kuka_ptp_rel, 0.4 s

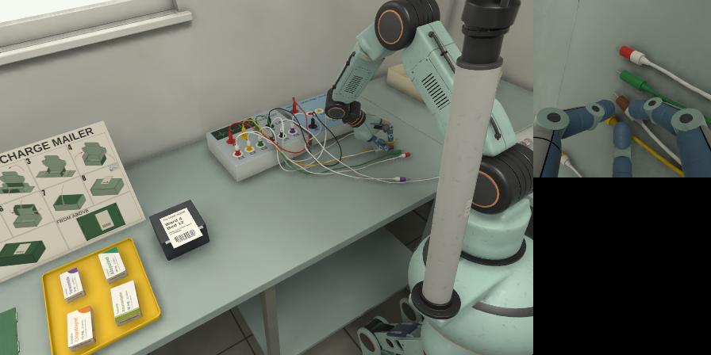R joints -1 38 106 -50 60 -31, 403 -159 33, -25 -66 -70, 23 66 -71, 16, tips 0 -17 146, 14 8 146, -13 8 146. Torso joints 269. Base. Camera -297 667 785, 67 -35 -65, -51 -86 -6

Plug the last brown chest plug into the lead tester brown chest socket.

PTP_REL {A1 0.45, A2 2.11, A3 -0.05, A4 -1.34, A5 -1.58, A6 1.62}
GRIP(19.0)
